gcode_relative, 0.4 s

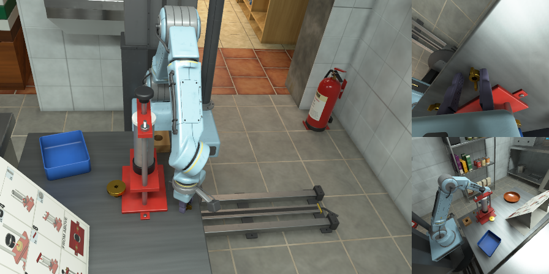R 563 23 12, 0 0 -100, 82 -57 0, 30. Camera 1186 -103 804, -74 19 -65, 16 98 11

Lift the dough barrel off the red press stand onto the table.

G91 G1 X0.3 Y-2.6 Z27.1 A-2.1 B0.5 C1.2 S61.6
